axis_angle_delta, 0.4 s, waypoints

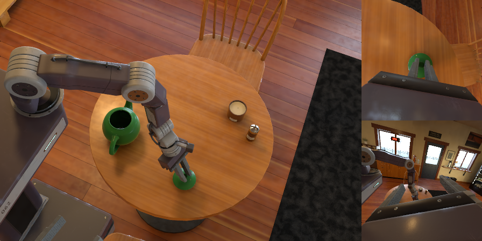R 391 -116 549, 14 99 -7, 91 -10 40, 110. L 497 307 44, 45 -10 -89, -22 -97 0, 19. Camera 646 -274 1508, -15 46 -87, 91 41 6

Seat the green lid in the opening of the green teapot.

right rotation: 0.11 -0.99 0.01 0.1
left position: -1.0 0.3 2.1; gripper: 1.0
